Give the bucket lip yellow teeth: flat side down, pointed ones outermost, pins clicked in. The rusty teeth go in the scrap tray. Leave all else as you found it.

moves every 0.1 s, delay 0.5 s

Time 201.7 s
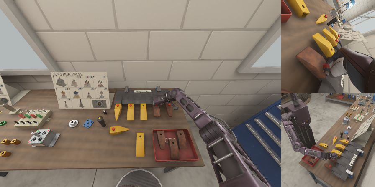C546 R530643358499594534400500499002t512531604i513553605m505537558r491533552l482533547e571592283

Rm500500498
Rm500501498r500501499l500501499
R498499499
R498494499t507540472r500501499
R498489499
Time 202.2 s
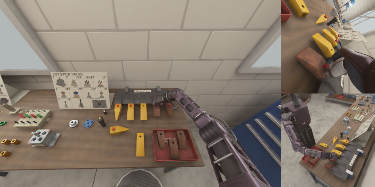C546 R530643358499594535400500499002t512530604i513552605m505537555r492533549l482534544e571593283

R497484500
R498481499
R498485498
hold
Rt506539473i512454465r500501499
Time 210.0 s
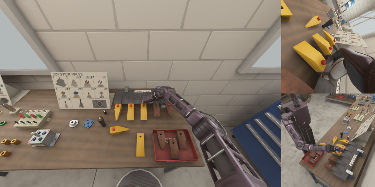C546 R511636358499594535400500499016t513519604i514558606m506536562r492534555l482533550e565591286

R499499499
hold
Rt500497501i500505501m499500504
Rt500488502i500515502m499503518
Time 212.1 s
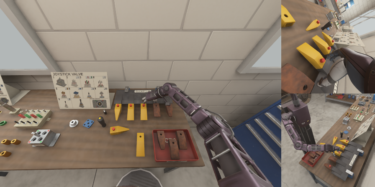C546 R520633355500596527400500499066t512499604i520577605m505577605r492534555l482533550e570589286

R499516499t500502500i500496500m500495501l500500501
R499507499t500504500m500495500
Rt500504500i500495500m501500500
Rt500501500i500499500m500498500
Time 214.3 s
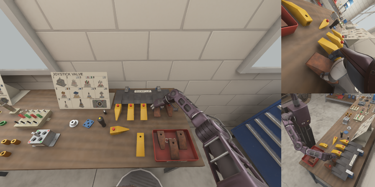C546 R531649351500599517400500499038t512516604i520566605m506566605r492534549l482533544e569593284

R498467465
R501457463501500500500
R505457460502500501500
R514465456504500501500
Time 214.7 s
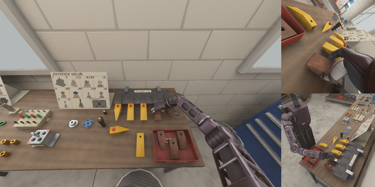C546 R531649342500599517400500499038t512516605i520566605m506566605r492535547l482534543e578595276

R524477454507500500500
R533487455510499500500t502542481r500501500
R537496457511499501500
R538500458512500501500
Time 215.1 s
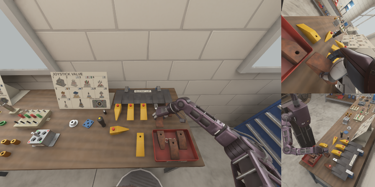C546 R531638327501598518400501499038t515515605i519566605m506565605r491535547l482535543e591593267

R538501459512500500500
R536504460512500500500
R532509465510500500500t500542481
R522516477507500499500
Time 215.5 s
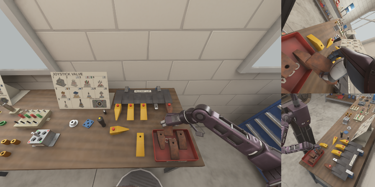C546 R541628308500596528400500499038t516515605i519566605m506565605r491535547l482535543e605587247

R511519489
R502513497
hold
hold
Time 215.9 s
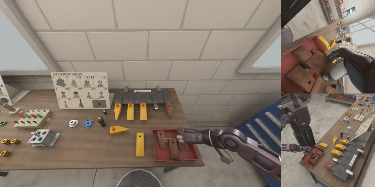C546 R558630292499589545400499499038t516515605i519566605m506565605r491536547l482535542e614573220

hold
hold
hold
R498497500
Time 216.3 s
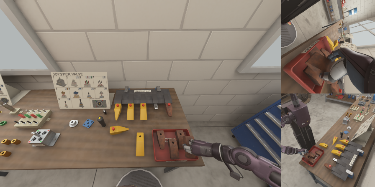C546 R565638285500586550400500499038t514515605i520566605m506565606r491536547l482535542e615568214

hold
R497497500
hold
hold
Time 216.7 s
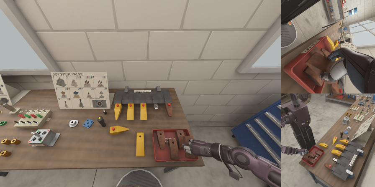C546 R565638285500586550400500499038t514515605i520566605m506565606r491536547l482535542e615568214

R499497499
R499502499501499500500
R498512498501498500500
R497520498t501542481i499478494
R498522499500499499500
R498520499
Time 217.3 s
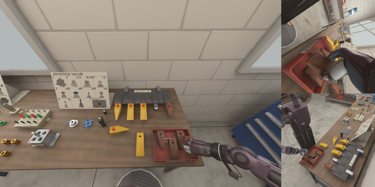C546 R565638286500586550400500499038t514515605i520566605m506565606r491536547l482535542e615568214

R498514499
R499510500t500523494i498489498m499488496
R499504500t501500500i499500500m500499500
Rt501498500i500502500m500502500
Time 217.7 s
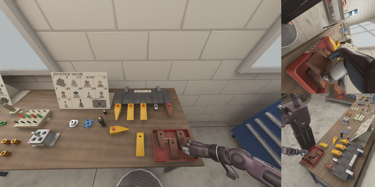C546 R564643285499586551400500498038t514515605i520566605m506565606r491536547l482535542e614572215

Rt501497499i500504500m500504500
R499500500t500489499i500510500m500510500r500500501l500500501
Ri499510500m499509499r500497503l500499504
Rt499494500i499504500m499502499r500498505l500499503
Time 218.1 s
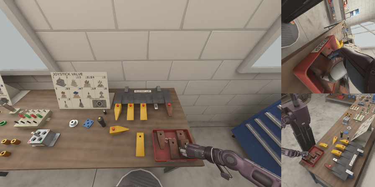C546 R564651285499586551400501497038t512515605i521566605m507566606r491536547l482535542e613577216

Rt499500501i499497500r500499503l501498503
Rt500502500m499497500r500500502l501499504
R499500500t500502500r500500502
Rt500502500
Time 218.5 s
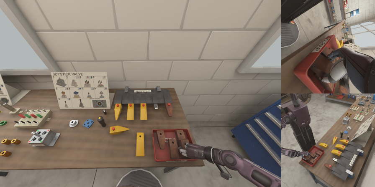C546 R565651286499586551400501497049t513510604i521571605m507571606r491536547l482535543e613577217

R499500500r500500502l500500501
Rr500500502l500500501
hold
R499497500t500499500i500501500m500501500r500500501
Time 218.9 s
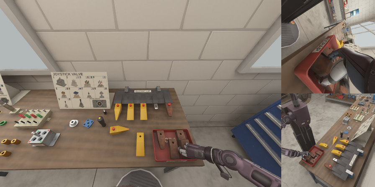C546 R565651286499586551400501497057t512504605i520573605m506574605r492534552l482533547e613577217

R499486500r500500501
R498473501
R496464502
R492461504
R479472511498501500500
R466486519497501501500e496521524
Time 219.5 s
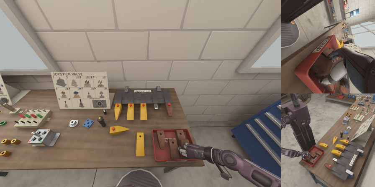C546 R565651285499586551400501497055t513506605i520573605m505573605r492534555l482533550e613577216

R457496525497501501500e492533535
R452500526496501500500e486540541
R448501523495501500500
R447501518496501500500
